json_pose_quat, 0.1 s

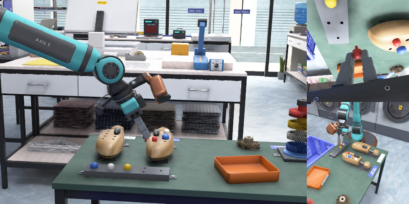R 708 187 122, 48 10 -87, -22 98 -1, 15. Camera 787 -1028 489, -5 98 -22, 100 5 2
{"arm": {"position": [0.708, 0.187, 0.122], "rotation": [0.255, -0.109, 0.960, 0.025], "gripper": 0.015}}

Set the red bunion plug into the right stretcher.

{"arm": {"position": [0.655, 0.235, 0.123], "rotation": [0.254, -0.109, 0.961, 0.028], "gripper": 0.000}}
